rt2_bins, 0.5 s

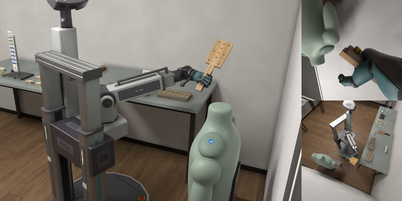R 410 -439 1091, -67 -58 47, 37 -81 -46, 0, tips 33 18 122, 19 32 74, 6 28 74, -5 30 66, -21 37 98. Base. Camera -989 -1329 1673, 67 62 -40, 69 -73 2

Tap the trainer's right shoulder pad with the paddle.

0 40 89 171 91 207 40 255 128 128 128 128 128 128 128 128 128 128 128 128 128 128 128 128 128 128
